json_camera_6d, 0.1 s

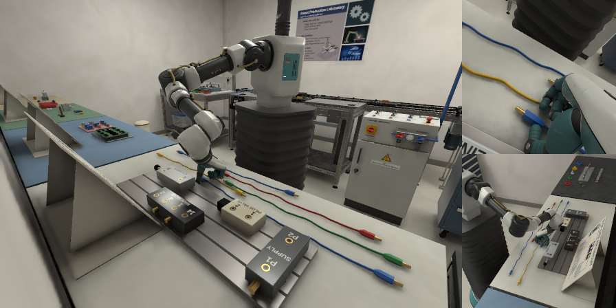R -87 98 774, -20 85 48, 65 -26 72, 13, tips 18 27 107, 17 66 108, 6 43 75, -10 40 66, -21 39 60. Base. Camera 385, 0 -92 -38
{"arm": {"position": [-0.087, 0.098, 0.774], "rotation": [-0.736, -0.453, 0.503, 0.648, -0.255, 0.718], "gripper": 0.013, "thumb": [0.018, 0.027, 0.107], "index": [0.017, 0.066, 0.108], "middle": [0.006, 0.043, 0.075], "ring": [-0.010, 0.040, 0.066], "little": [-0.021, 0.039, 0.060]}, "base": [0.000, 0.000, 0.000]}

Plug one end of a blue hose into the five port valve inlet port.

{"arm": {"position": [-0.086, 0.098, 0.776], "rotation": [-0.728, -0.456, 0.512, 0.660, -0.265, 0.703], "gripper": 0.013, "thumb": [0.018, 0.027, 0.107], "index": [0.017, 0.066, 0.108], "middle": [0.006, 0.043, 0.075], "ring": [-0.010, 0.040, 0.065], "little": [-0.021, 0.039, 0.060]}, "base": [0.000, 0.000, 0.000]}
